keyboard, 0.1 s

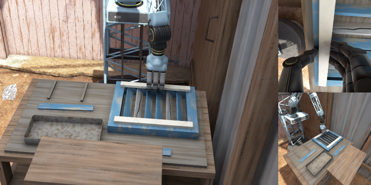R 123 1050 1509, 0 100 0, -6 0 -100, 32, tips 0 -32 176, 30 24 177, 0 24 177, -30 24 177. Camera 1866, 2 59 81, 100 -4 0

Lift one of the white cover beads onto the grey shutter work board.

> r3 x16
